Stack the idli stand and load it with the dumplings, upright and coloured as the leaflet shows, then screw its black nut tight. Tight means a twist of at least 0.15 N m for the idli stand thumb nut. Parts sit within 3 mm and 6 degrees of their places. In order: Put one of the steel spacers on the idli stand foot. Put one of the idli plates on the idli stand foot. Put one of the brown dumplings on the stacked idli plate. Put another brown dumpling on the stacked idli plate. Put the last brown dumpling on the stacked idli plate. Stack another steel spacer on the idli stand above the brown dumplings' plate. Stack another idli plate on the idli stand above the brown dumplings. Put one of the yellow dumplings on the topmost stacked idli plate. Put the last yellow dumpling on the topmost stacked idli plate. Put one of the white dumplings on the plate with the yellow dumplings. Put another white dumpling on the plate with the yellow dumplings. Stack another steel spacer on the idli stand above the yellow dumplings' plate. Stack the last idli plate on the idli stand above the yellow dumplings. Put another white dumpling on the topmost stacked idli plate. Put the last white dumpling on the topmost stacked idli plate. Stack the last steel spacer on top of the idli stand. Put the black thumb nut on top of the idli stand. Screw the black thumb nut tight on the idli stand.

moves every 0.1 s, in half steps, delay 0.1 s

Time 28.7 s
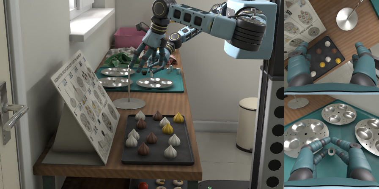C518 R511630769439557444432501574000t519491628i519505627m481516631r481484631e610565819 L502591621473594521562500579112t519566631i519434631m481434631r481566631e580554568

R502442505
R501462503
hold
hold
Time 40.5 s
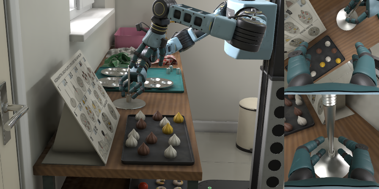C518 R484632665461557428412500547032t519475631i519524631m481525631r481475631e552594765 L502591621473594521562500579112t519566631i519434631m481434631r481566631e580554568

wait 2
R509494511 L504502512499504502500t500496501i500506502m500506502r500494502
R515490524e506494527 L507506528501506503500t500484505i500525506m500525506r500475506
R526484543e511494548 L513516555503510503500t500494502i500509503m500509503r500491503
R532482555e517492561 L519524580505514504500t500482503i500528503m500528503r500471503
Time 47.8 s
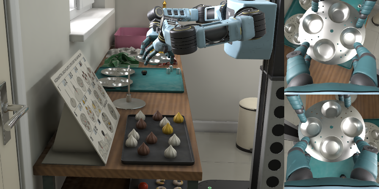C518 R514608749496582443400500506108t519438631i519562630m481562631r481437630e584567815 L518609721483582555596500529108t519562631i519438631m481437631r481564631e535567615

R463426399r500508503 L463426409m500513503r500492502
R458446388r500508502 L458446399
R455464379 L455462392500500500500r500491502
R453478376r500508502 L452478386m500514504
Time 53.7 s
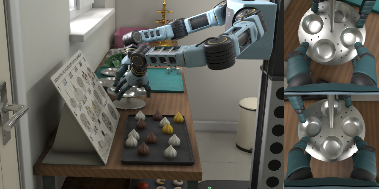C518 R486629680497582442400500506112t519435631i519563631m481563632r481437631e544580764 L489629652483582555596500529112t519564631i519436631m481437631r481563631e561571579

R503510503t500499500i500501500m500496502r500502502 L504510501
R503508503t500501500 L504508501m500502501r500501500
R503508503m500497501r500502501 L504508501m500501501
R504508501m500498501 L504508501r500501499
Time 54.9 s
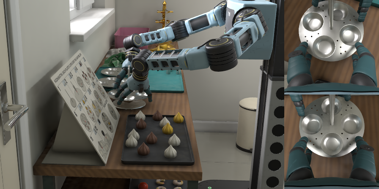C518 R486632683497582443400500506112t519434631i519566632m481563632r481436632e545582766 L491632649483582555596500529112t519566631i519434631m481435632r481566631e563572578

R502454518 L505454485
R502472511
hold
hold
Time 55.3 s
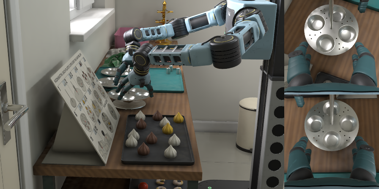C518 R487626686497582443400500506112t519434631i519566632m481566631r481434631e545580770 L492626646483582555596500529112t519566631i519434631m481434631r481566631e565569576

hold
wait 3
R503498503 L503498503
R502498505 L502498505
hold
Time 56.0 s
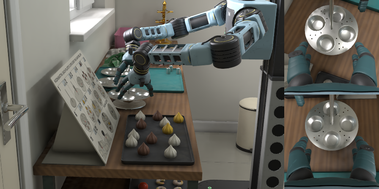C518 R487625687497582443400500506112t519434631i519566632m481566631r481434631e545580770 L491625646483582555596500529112t519566631i519434631m481434631r481566631e565569576

hold
L503498503
hold
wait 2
R504486508e496488505 L503488497
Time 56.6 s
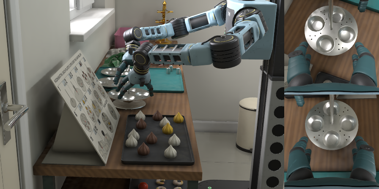C518 R487625687497582443400500506112t519434631i519566632m481566631r481434631e545580770 L492625647483582555596500529112t519566631i519434631m481434631r481566631e565569576

R505474516 L505478491t500494500i500506500m500506500r500494500
R511454537503508499500 L506466475494496498500t500488500i500512500m500512500r500488500
R519442561505514498500 L510464459491490495500t500488500i500512500m500512500
R529438590506524496500 L512472441482482490500t500489500i500511500m500512500r500489500
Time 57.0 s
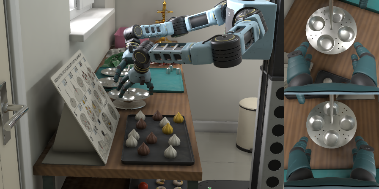C518 R487622689496582443400500507112t519434631i519566632m481566631r481434631e545578773 L492623645483582555596500529105t519560631i519438631m481439631r481562632e566568575

R536438612508532494500 L512486426477476486500t500488500i500511500m500511500r500489500
R542440626508538494500 L511498417472472484500t500488500i500511500m500512500r500489500
R544442631511542493500 L511504411470470481500t500489500i500511500m500512500r500489500
R545444634511542493500e570460598 L511506406469468481500t500488500i500511500m500511500r500489500
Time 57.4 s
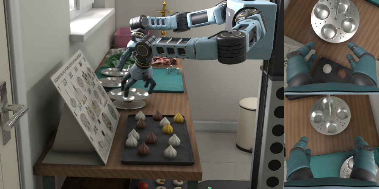C518 R491613704489584447402501522112t519434631i519566632m481566631r481434631e551573787 L494620635483588545592497540077t519545631i519452631m481453631r481548632e570565573

R545444634511542491500e572456588 L511508405467468480500t500488500i500511500m500512500r500489500
R545444634511542491500 L511510405467468480500t500488500i500511500m500512500r500489500
R545444634511542491500 L509512404467466480500t500493500i500512500m500512500r500489500
R545442634511542491500 L509516404467466480500t500495500i500511500m500505500r500489500
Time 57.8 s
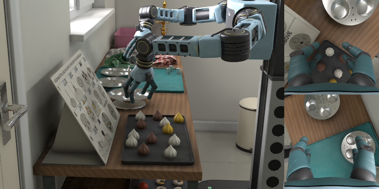C518 R497604725481587455410502543112t519434631i519566632m481566631r481434631e562567802 L495622620487595527583496555051t519531631i519464632m481466631r481536632e572563572

R543442633511542491500 L511520406467468480500t500496500i500505500m500505500r500495500
R543442633511542491500 L511530413469470481500t500499500m500501500
R543444633511542493500 L509538423472474484500t500493498i500510497m500511497r500490497e485500507
R543448633511544493500 L507542443479480488500t500499499i500502499m500502499r500498499
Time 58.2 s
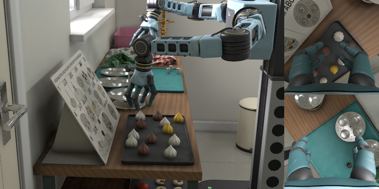C518 R503596745475590465422502563112t519434631i519566632m481566631r481434631e575562812 L497625605494599510572498569037t519526631i519472632m481473631r481528632e571563572

R543452633511542493500 L506538464485488493500t500494499i500510498m500509498r500490498
R541468622511540493500 L504526482t500502501i500498501m500498501r500502501
R535486607509534492500 Lt500502501r500502501
R527506577506524494500
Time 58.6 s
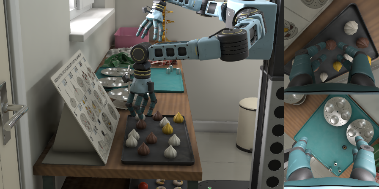C518 R508588766471593476438501578112t519434631i519566631m481566631r481434631e588557817 L498631598499600500566500575026t519522630i519479630m481479630r481521630e570563572

R517518548504516495500
R511518525
R505510510503504499500
hold
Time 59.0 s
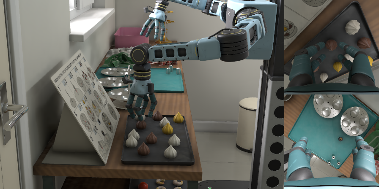C518 R511590776471594481447500585112t519434631i519566631m481566631r481434631e594556819 L498631597499600500566501575033t519524631i519476631m481476631r481525631e570564573

hold
hold
R502500501
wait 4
R503500499
L501500498
hold
hold
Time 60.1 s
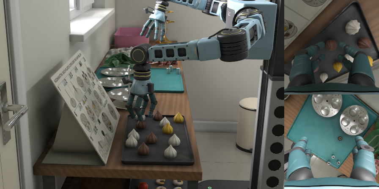C518 R512591776471594482448500585112t519434631i519566631m481566631r481434631e594556819 L498632597499600499566501575033t519524631i519475631m481476631r481525631e570564573

hold
L502506501
L502514501501498498500
L502528501
L500538500
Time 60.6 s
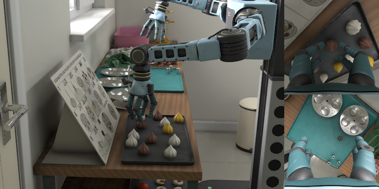C518 R512591776471594482448500585112t519434631i519566631m481566631r481434631e594556819 L498632597500600500566501575033t519524631i519475631m481476631r481525631e569564573

L500540500
L502532501
L502520501
hold
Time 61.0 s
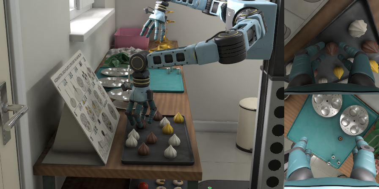C518 R512591776471594482448500585112t519434631i519566631m481566631r481434631e594556819 L498638597501600500565500576033t519525631i519475631m481476631r481525631e568566574

hold
Lt500494500i500506500m500506500r500494500
Lt500488500i500512500m500512500r500488500
Lt500488500i500512500m500512500r500488500
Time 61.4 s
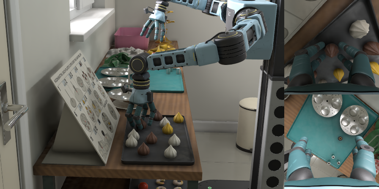C518 R512591776471594482448500585112t519434631i519566631m481566631r481434631e594556819 L498640597500600500565500576033t519524631i519476631m481476631r481525631e568566574

Lt500498499i500503499m500502499r500497499
Lt500498498i500505497m500506497r500495497
Lt500497498i500507497m500507497r500493497
Li500506498
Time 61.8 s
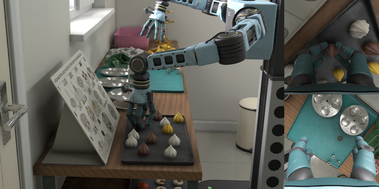C518 R512591776471594482448500585112t519434631i519566631m481566631r481434631e594556819 L498640597500600500565500576017t519516631i519483631m481482631r481517632e568566574

Li500506498
Lm500506498r500494498
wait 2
L502486501
L502470505
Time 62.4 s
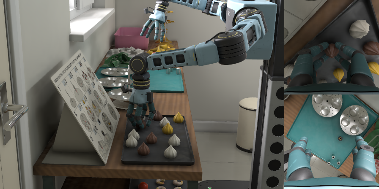C518 R512591776471594482448500585112t519434631i519566631m481566631r481434631e594556819 L498640597500600500565500576015t519516631i519485630m481484630r481516631e568566574

L503444522
L504424544
L505418578502498501500
L506424606
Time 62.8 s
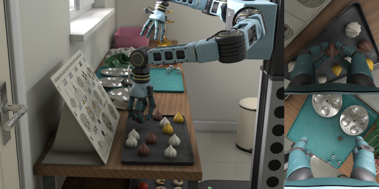C518 R512591776471594482448500585112t519434631i519566631m481566631r481434631e594556819 L498635599500600500565500576015t519516631i519485630m481484630r481516631e569564573

L507438627
L507452640500498500500
L510462645
L509468649500496500500
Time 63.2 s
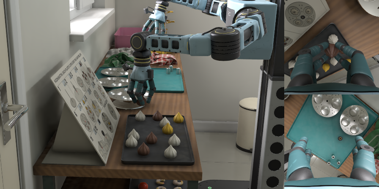C518 R512591776471594482448500585112t519434631i519566631m481566631r481434631e594556819 L498623614500600500564500576015t519516631i519485630m481484630r481516631e563564576

L510472649e427500566
L509474647
L509480647
L510490643502498501500
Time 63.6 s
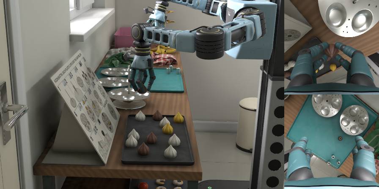C518 R512591776471594482448500585112t519434631i519566631m481566631r481434631e594556819 L499618640500600500563500578015t519516631i519485630m481484630r481516631e552564585

L509512628
L509532604502498501500
L506544570
L504542539
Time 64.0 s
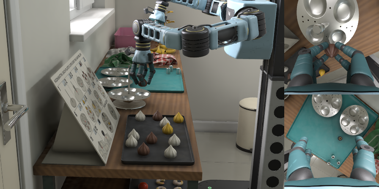C518 R512591776471594482448500585112t519434631i519566631m481566631r481434631e595556819 L499619661500600500562500578015t519516631i519485630m481484630r481516631e543566598

L503530516
hold
hold
hold
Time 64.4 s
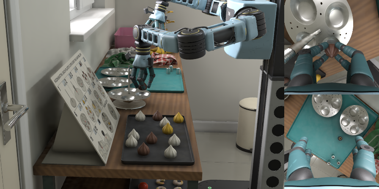C518 R512591776471594482448500585112t519434631i519566631m481566631r481434631e595556819 L499624666500600500562500578015t519516631i519485630m481484630r481516631e541568601

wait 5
L501500496
hold
hold
hold
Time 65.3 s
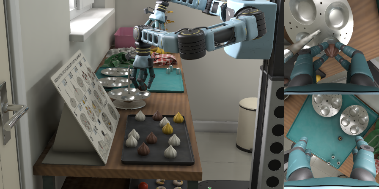C518 R512591776471594482448500585112t519434631i519566631m481566631r481434631e595556819 L499625666500600500562500578015t519516631i519485630m481484630r481516631e541568601

hold
L501510496500498500500
L501522496
L501530496
L501532496498500499500i500505498
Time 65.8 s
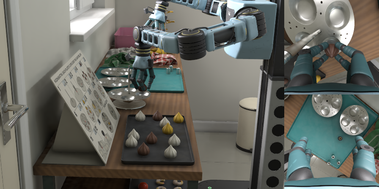C518 R512591776471594482448500585112t519434631i519566631m481566631r481434631e595556819 L499625666500600500562500579015t519516631i519485630m481484630r481516631e541569601

L501524496t500498500i500503499m500504499r500496499
Lt500501500i500499500m500499500r500500499
Lt500503501i500496501m500497501r500503501
Lt500504500r500503500
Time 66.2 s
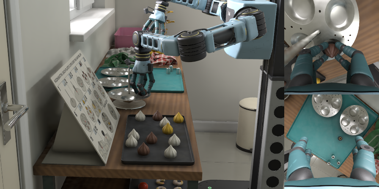C518 R512591776471594482448500585112t519434631i519566631m481566631r481434631e595556819 L499630665500600499562500579016t519516631i519484630m481484631r481517631e541570602

L503500499t499503500i500496500m500497500
Lt499504500i500495501m500497500r500503500
Li500496500
Lt500501500i500498500
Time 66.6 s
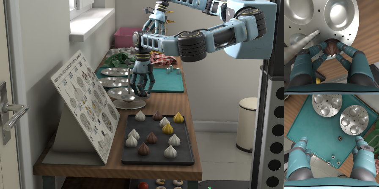C518 R512591776471594482448500585112t519434631i519566631m481566631r481434631e595556819 L499630665500600499562500579022t519520631i519481631m481481631r481519631e541571602

L503498499
Li500501500
hold
L501498498
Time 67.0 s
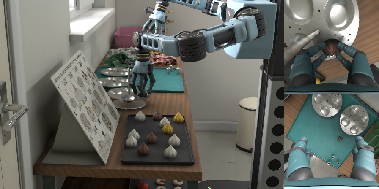C518 R512591776471594482448500585112t519434631i519566631m481566631r481434631e595556819 L499630665500600499562500579027t518521631i519478631m481479631r481521631e541571602

hold
hold
L503486499
L504474495502502501500
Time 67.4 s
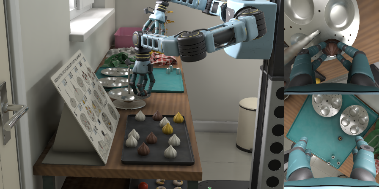C518 R512591776471594482448500585112t519434631i519566631m481566631r481434631e595556819 L499630665500600499562500579026t518521631i519479631m481479631r481521631e541570602

L506456483502508501500
L509444467500516500500t500504500i500496500m500496500r500504500
L516444446500526500500
L521456425500536500500r500503500
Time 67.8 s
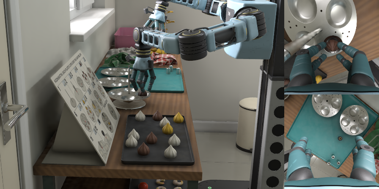C518 R512591776471594482448500585112t519434631i519566631m481566631r481434631e595556819 L500626664500600500563500577026t518521631i519479631m481479631r481521631e542568599

L526472412500542500500
L527488403501546498500
L529500402501548498500
L528508400499550497500
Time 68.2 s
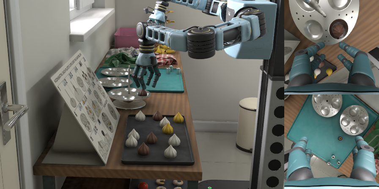C518 R512591776471594482447500585112t519434631i519566631m481566631r481434631e595556819 L503619652499600500578500562034t518525631i519475631m481475631r481525631e549565589

L528514400498550499500
L528516400498550499500
L530522400500548500500
L529526402500548500500
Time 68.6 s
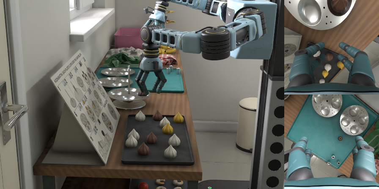C518 R512591776471594482447500585112t519434631i519566631m481566631r481434631e595556819 L507621636500600500592500539034t518525631i519475631m481475631r481525631e559564579

L527536408500546500500
L523542419500540500500
L518544441499530497500
L512540464
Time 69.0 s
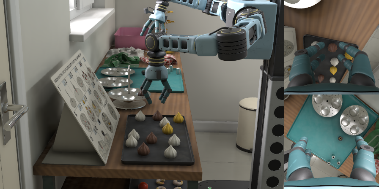C518 R512591776471594482447500585112t519434631i519566631m481566631r481434631e595556819 L511625624500600501598500518034t518525631i519475631m481475631r481525631e570563572

L506526481
L504514493500504500500
hold
hold
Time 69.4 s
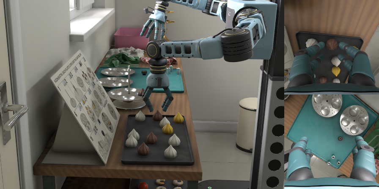C518 R512591776471594482448500585112t519434631i519566631m481566631r481434631e594556819 L513631618501600500600499508034t518525631i519475631m481475631r481525631e573563571

hold
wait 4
L499500502
hold
hold
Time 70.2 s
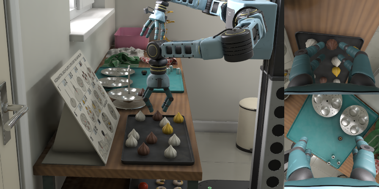C518 R512591776471594482448500585112t519434631i519566631m481566631r481434631e594556819 L513631618500600501600500507034t518525631i519475631m481475631r481525631e573563571

L502498501
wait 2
L503506499
L503516499499500502500
L503530499
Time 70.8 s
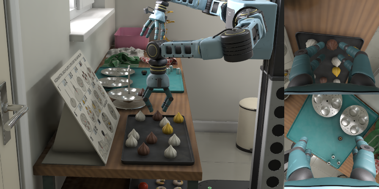C518 R512591776471594482448500585112t519434631i519566631m481566631r481434631e594556819 L513632618500600501600500507034t518525631i519475631m481475631r481525631e573563571

L503540499
L503540499
L503532499
L503520499
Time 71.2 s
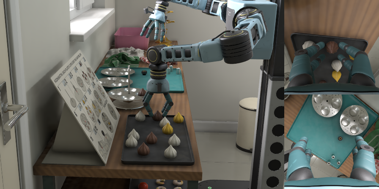C518 R512591776471594482448500585112t519434631i519566631m481566631r481434631e594556819 L513636618500600500600500507034t518525631i519475631m481475631r481525631e572565572

hold
hold
Lt500494500i500506500m500506500r500494500
Lt500488500i500512500m500512500r500488500
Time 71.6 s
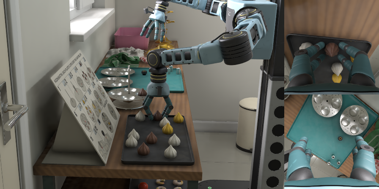C518 R512591776471594482448500585112t519434631i519566631m481566631r481434631e594556819 L513639618500600500600500507034t518525631i519475631m481475631r481525631e572566572

Lt500488500i500512500m500512500r500488500
Lt500496500i500503500m500504500r500497500
Lt500497499i500506498m500506498r500494498
Lt500496497i500508496m500508496r500492496
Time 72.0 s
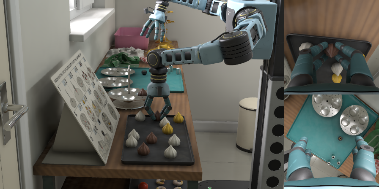C518 R512591776471594482448500585112t519434631i519566631m481566631r481434631e594556819 L513639618500600500600500507017t518516632i519483632m481483632r481517632e572566572

Lt500493498i500510497m500510497r500490497
Lt500494498m500509497
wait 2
L502486501
L499468502500498500500
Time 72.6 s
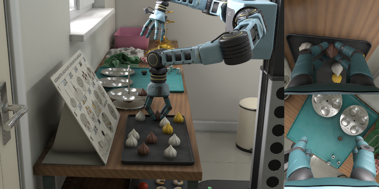C518 R512591776471594482448500585112t519434631i519566631m481566631r481434631e594556819 L513640618500600500600500507014t519515631i519485631m481484631r481515631e572566572

L496438507500496500500
L489414515500492500500
L471404536500482500500e463480517
L453406562500472500500e435486535
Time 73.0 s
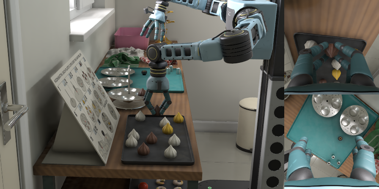C518 R512591776471594482448500585112t519434631i519566631m481566631r481434631e594556819 L513634618500600500600500508014t519515631i519485631m481484631r481515631e572564571

L434414583498460499500
L423422596498454499500
L418426603500450500500
L418430605500450500500
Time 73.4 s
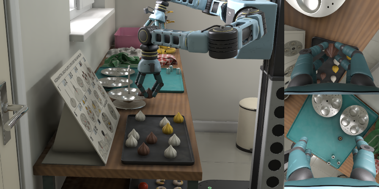C518 R512591776471594483448500585112t519434631i519566631m481566631r481434631e594556819 L503619629500600500596500526014t519515631i519485631m481484631r481515631e560562578

L417430607500450500500
R503498499 L417430607499450502500
L417430607499450502500
L418432605499450502500
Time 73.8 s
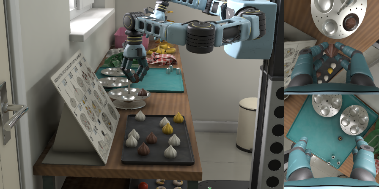C518 R512591776471594483448500585112t519434631i519566631m481566631r481434631e595556819 L490608645501600500586499551014t519515631i519485631m481484631r481515631e545560593

L422438600501452503500
L429452590501456503500
L444486572501466504500
L462526550499476504500
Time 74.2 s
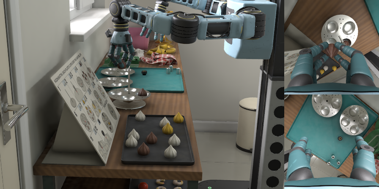C518 R511591776471594482448500585112t519434631i519566631m481566631r481434631e595556819 L477598661502600500570499572014t519515631i519485631m481484631r481515631e535555613

L478566528499486504500
L490598511
L496614501
L501616498
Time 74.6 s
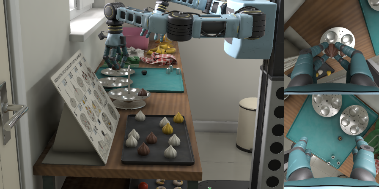C518 R512591776471594482448500585112t519434631i519566631m481566631r481434631e595556819 L472603667501600499562500579014t519515631i519485631m481484631r481515631e533557622

L501598496
L503574497
L503544497
hold
